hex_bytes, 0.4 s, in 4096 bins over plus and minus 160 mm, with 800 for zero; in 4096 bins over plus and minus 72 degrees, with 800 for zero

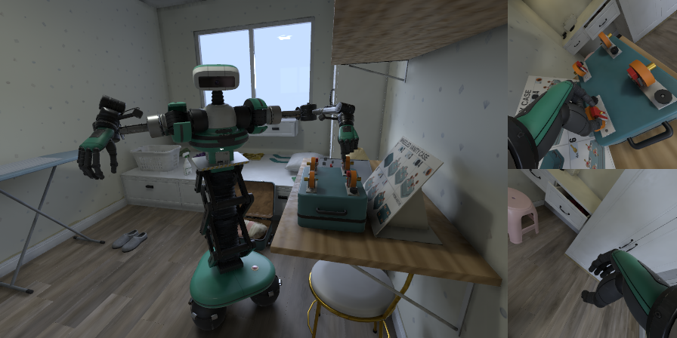R -466 219 717, 1 100 0, -18 0 -98, 42, tips 15 18 125, 21 75 125, 4 76 125, -12 76 122, -28 78 109. L 372 284 1006, 5 100 -2, 25 1 97, 16, tips 15 -25 125, 15 -68 126, 7 -43 67, -10 -41 59, -22 -41 54. Base. Camera 1336, -1 30 95, 100 4 0

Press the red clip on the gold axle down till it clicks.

8008008008008008008FA80080080080080080080080080080080080080080080080380779F800800800D6C80080080080A8147F47F47F581F8027FF84080D81F83A800800800
